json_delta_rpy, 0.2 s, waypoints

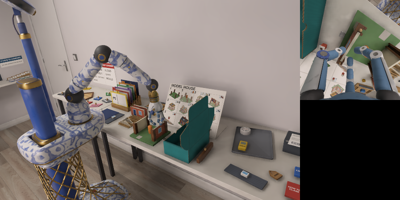R 365 -386 911, 2 -4 -100, 2 100 -4, 25, tips 0 -21 147, 18 10 146, -18 10 146. Base. Camera -496 -1165 1548, 67 64 -38, 66 -75 -10

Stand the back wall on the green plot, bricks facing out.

{"arm": {"position": {"x": 16.8, "y": 32.4, "z": 20.5}, "rotation": {"roll": 0.6, "pitch": 0.0, "yaw": -8.0}, "grip": 0.21, "thumb": {"thumb_x": 0.0, "thumb_y": -2.1, "thumb_z": -1.0}, "index": {"index_x": 2.6, "index_y": 1.8, "index_z": 0.0}, "middle": {"middle_x": -2.8, "middle_y": 1.7, "middle_z": -0.1}}, "base": {"forward": 0.1, "left": 0.1, "turn_left": 0.0}}
